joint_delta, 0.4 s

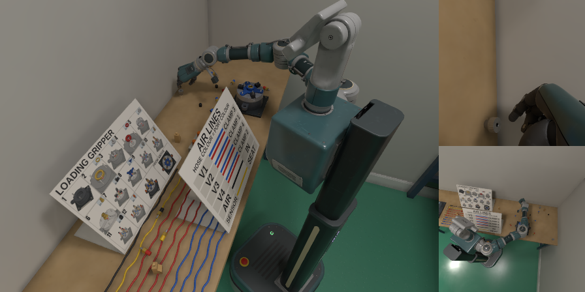R joints 85 29 -100 59 103 -31 -60, 768 -109 65, 49 -17 -85, 31 95 0, 24, tips 15 19 125, 15 74 125, 6 43 74, -10 40 66, -21 39 60. Torso joints 658. Base. Camera -187 590 884, 49 -48 -73, -70 -72 0

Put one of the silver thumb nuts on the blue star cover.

R495494495494487517513499t500500500i499500500m500500500r500500500l500500500 B500500500
